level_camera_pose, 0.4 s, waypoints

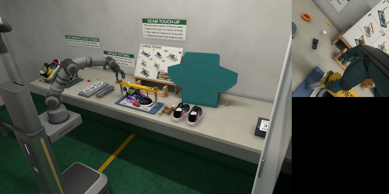R -261 735 1659, 0 100 -1, 52 1 85, 56, tips 13 4 104, 18 74 105, 4 74 105. Base. Camera 922, -3 48 87, 100 7 0
R435684665500600499552501585056t500500500i500500500m500500500 B500500500

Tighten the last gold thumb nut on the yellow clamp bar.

R440684669500600499552501586050
